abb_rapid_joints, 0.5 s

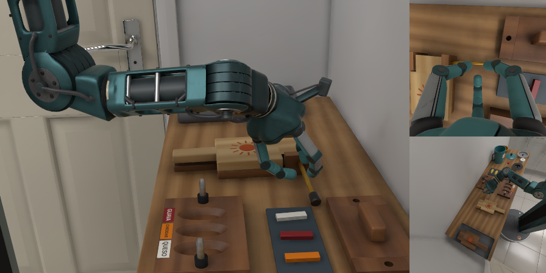R joints 30 -4 100 59 -74 85, 463 -68 57, 46 7 -89, -54 -77 -34, 26, tips 0 -21 153, 19 11 153, -18 10 152. Torso joints 811. Base. Camera 153 -772 453, 18 90 -40, 97 -22 -5
MoveAbsJ [30.0,-3.9,100.3,59.0,-74.0,85.1], vmax, fine, tool0;
g_MoveTo 26.0;
Set_thumb [0.0,-21.5,152.5];
Set_index [18.7,10.8,152.7];
Set_middle [-18.0,10.4,152.4];
Set_torso [810.9];
Set_base [0.0,0.0,0.0];

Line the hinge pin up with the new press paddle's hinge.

MoveAbsJ [30.2,-3.9,98.6,60.2,-71.9,83.7], vmax, fine, tool0;
g_MoveTo 26.5;
Set_thumb [0.0,-21.7,152.5];
Set_index [19.2,10.5,152.5];
Set_middle [-18.1,11.0,152.6];
